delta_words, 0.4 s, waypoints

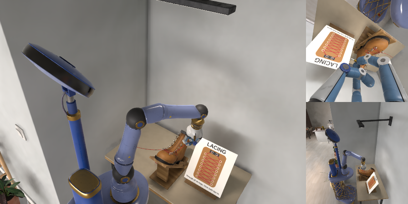R 234 984 1003, -5 99 13, -78 -12 62, 13, tips 0 27 98, 8 3 135, -7 2 134. Base. Camera 2174, 1 57 82, 100 -2 0

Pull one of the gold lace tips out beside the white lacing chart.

R right 30 up 148 near 29 tipnear 3 cw 1 tipright 14 close 13t500500500i497500499m506499496
